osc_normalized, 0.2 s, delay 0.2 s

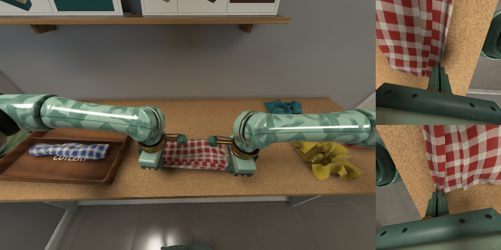R 387 -149 849, 1 1 -100, 100 -2 1, 2. L 405 101 849, -1 0 -100, -99 12 1, 2. Base. Head 0 46. Camera 194 0 1266, 70 0 -72, 0 -100 0

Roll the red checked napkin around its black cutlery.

[-0.002, -0.003, -0.001, 0.001, 0.000, 0.016, 0.95, -0.031, 0.004, -0.002, 0.013, 0.000, 0.024, 0.95, 0.000, 0.000, 0.000, 0.000, 0.000]
